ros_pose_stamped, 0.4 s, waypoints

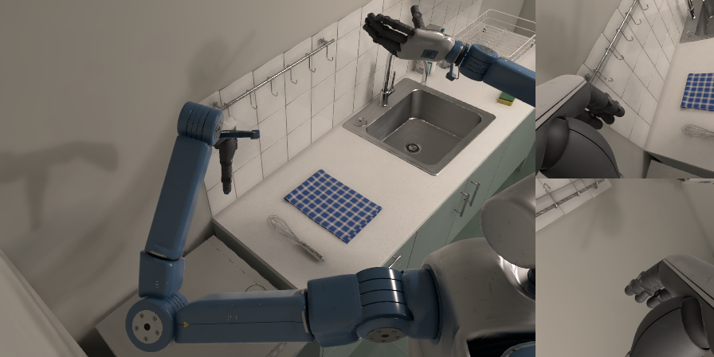R 927 102 752, 84 42 36, -43 90 -4, 136, tips 21 -16 175, 30 149 177, 6 149 178, -18 150 173, -40 147 146. L 522 583 568, 0 0 -100, -100 0 0, 136, tips 21 15 175, 30 -148 177, 6 -149 178, -18 -150 173, -40 -147 146. Camera -367 419 1425, 70 5 -72, 1 -100 -6
right_pose: {position: {x: 0.9274, y: 0.1017, z: 0.7522}, orientation: {x: -0.142, y: 0.550, z: 0.170, w: 0.805}}
right_gripper: {position: 0.1363}
right_thumb: {thumb_x: 0.0213, thumb_y: -0.0156, thumb_z: 0.1752}
right_index: {index_x: 0.0299, index_y: 0.1485, index_z: 0.1770}
right_middle: {middle_x: 0.0056, middle_y: 0.1492, middle_z: 0.1779}
right_ring: {ring_x: -0.0178, ring_y: 0.1498, ring_z: 0.1727}
right_little: {little_x: -0.0399, little_y: 0.1471, little_z: 0.1458}
left_pose: {position: {x: 0.5221, y: 0.5834, z: 0.5676}, orientation: {x: 0.707, y: -0.707, z: 0.000, w: 0.001}}
left_gripper: {position: 0.1363}
left_thumb: {thumb_x: 0.0213, thumb_y: 0.0154, thumb_z: 0.1753}
left_index: {index_x: 0.0299, index_y: -0.1485, index_z: 0.1770}
left_middle: {middle_x: 0.0057, middle_y: -0.1490, middle_z: 0.1779}
left_ring: {ring_x: -0.0178, ring_y: -0.1500, ring_z: 0.1726}
left_little: {little_x: -0.0399, little_y: -0.1470, little_z: 0.1459}

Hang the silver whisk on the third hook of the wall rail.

right_pose: {position: {x: 0.9172, y: 0.1315, z: 0.7122}, orientation: {x: -0.067, y: 0.674, z: 0.256, w: 0.690}}
right_thumb: {thumb_x: 0.0212, thumb_y: -0.0155, thumb_z: 0.1753}
right_index: {index_x: 0.0299, index_y: 0.1484, index_z: 0.1770}
right_middle: {middle_x: 0.0056, middle_y: 0.1491, middle_z: 0.1780}
right_ring: {ring_x: -0.0178, ring_y: 0.1497, ring_z: 0.1727}
right_little: {little_x: -0.0399, little_y: 0.1470, little_z: 0.1459}
left_pose: {position: {x: 0.5223, y: 0.5834, z: 0.5680}, orientation: {x: 0.707, y: -0.707, z: 0.000, w: 0.000}}
